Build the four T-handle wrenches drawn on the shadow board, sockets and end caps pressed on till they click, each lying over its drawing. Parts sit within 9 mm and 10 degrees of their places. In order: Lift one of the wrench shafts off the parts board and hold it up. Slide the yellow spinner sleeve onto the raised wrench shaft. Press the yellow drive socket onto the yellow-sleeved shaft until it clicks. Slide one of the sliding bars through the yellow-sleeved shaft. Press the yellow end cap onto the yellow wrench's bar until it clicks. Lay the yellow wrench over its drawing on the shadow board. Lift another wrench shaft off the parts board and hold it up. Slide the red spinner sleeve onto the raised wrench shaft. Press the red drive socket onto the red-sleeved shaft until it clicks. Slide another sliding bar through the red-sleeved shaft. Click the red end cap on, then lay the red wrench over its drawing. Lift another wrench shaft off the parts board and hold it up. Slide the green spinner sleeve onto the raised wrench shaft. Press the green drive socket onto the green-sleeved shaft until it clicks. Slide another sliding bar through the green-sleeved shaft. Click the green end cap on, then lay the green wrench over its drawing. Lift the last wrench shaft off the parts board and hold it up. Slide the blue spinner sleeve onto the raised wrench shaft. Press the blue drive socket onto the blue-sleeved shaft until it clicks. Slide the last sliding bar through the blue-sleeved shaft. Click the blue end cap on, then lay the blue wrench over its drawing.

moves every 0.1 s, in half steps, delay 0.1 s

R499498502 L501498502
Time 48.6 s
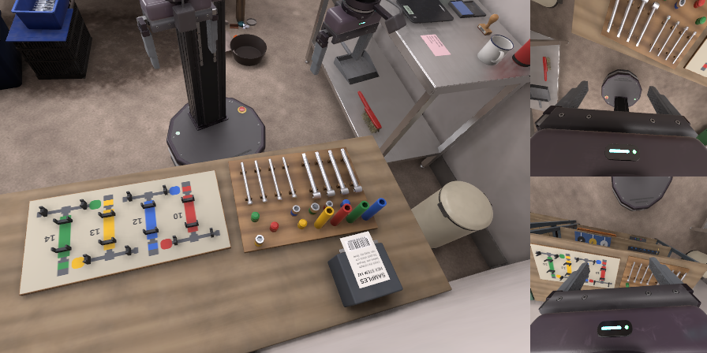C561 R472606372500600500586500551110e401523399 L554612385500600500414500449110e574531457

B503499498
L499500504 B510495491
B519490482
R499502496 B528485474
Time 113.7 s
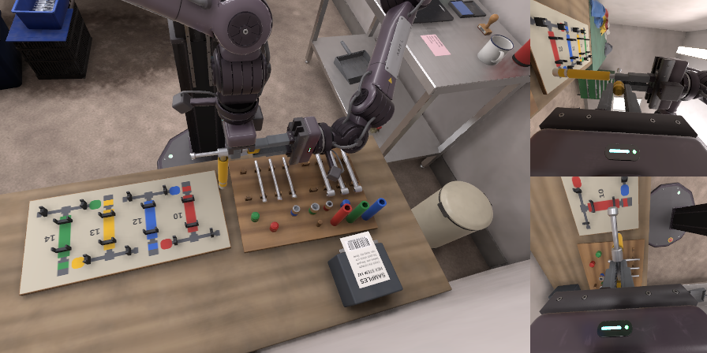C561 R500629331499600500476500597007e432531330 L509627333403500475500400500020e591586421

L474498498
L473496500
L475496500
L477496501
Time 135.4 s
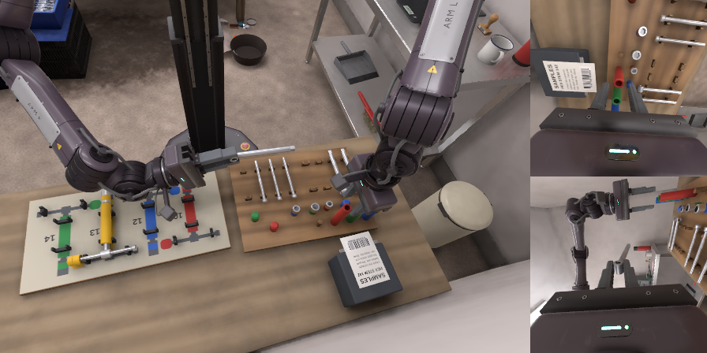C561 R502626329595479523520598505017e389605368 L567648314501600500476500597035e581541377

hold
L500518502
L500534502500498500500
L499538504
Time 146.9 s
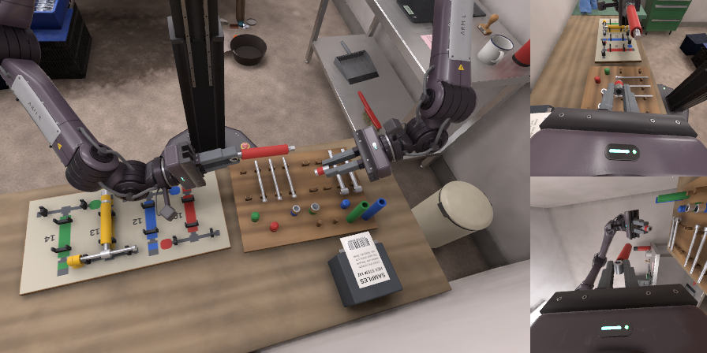C561 R502626329595479523520598505017e389605368 L551640333412544483483505599015e599561411

L487450519495494556500
L481462512496494542500
L472476505497496528500
L467486500499498514500
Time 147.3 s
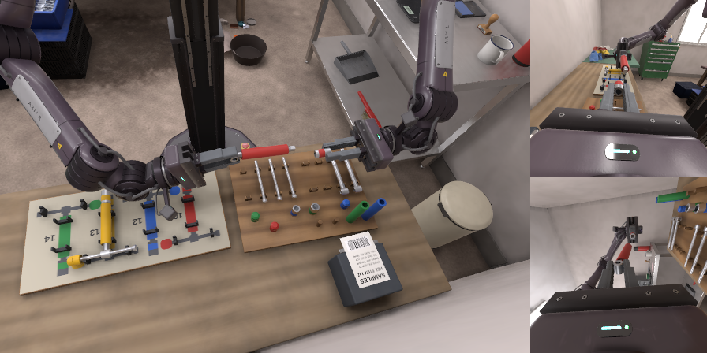C561 R502626329595479524520598505017e389605368 L548629336403505477477501597015e598570418

L468494496
L480498497
hold
hold
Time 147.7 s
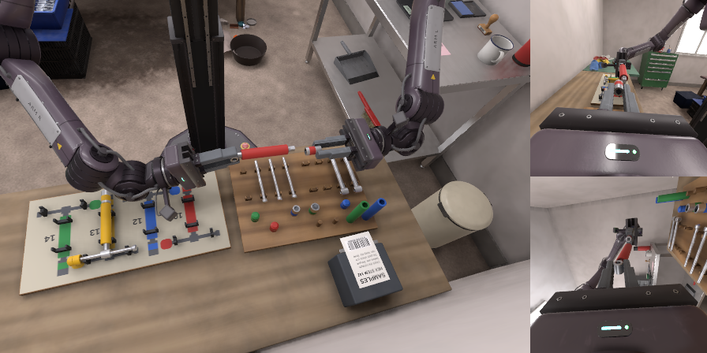C561 R502626329595479523520598505017e389605368 L543628336403499476476500597015e597574420

L488500507500500502500
L476500513
L474500512
L479500509498500500500
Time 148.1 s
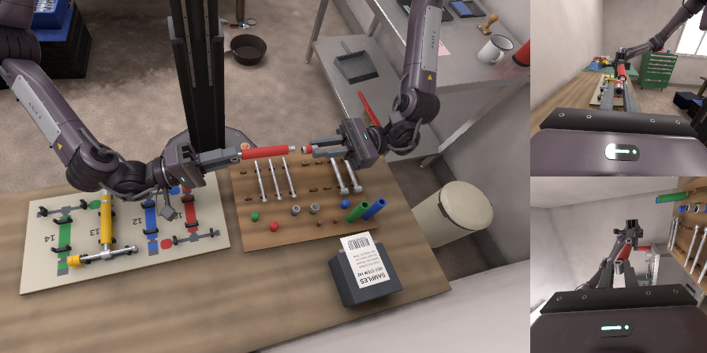C561 R502626329595479524520598505017e389605368 L541628337403498476476500597015e597574421

L480500505
L481498502
L480498499
L478498497
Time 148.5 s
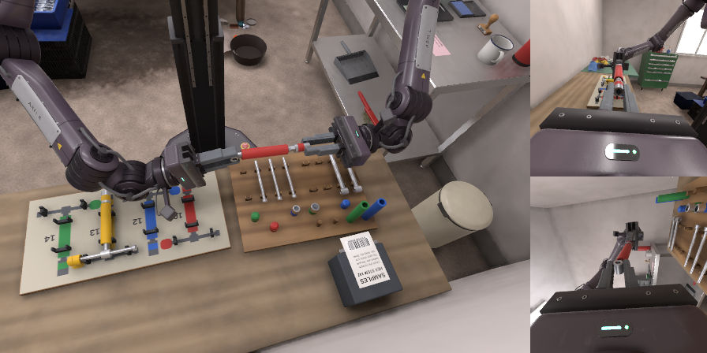C561 R502626329595479523520598505017e389605368 L537628338403498476476501597015e596575422

L472498497500502502500
L466496496e496506485
L462496495
L462496495500504502500
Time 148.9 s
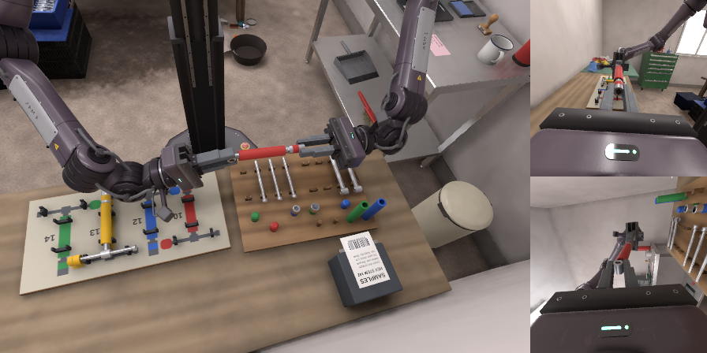C561 R501627328595479523520598505017e388604367 L534629337403498476476501597015e596576421

L460496496499504504500
L458494496
L459494498
L461492499
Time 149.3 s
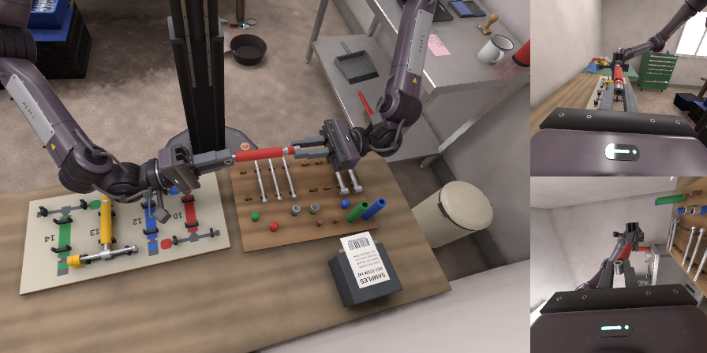C561 R499627328595479523520598505018e387604368 L531629335403497477477500597016e595577420

hold
L469494499
L485494503
L500494508498502501500
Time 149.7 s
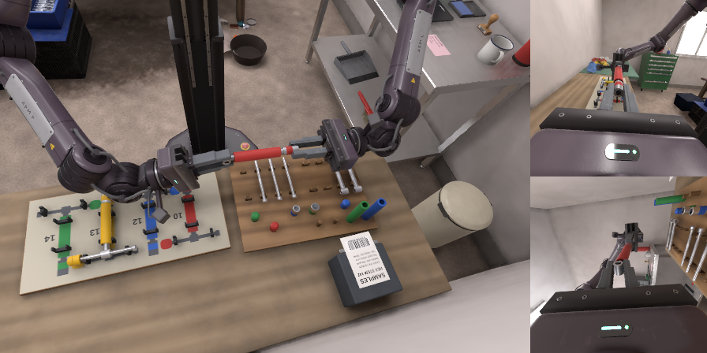C561 R499627327595480523520598504018e387604368 L530629335403497477477500597015e595577420

L510496509498500500500
L515496508
L515498508500498498500
L515498506
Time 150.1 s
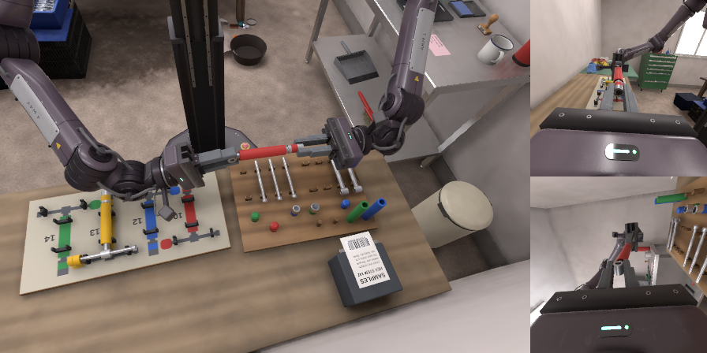C561 R502627329595480523520598505017e388605368 L533628337403497477477501597015e596576421

hold
L510500502
hold
hold
L498498501500500500500
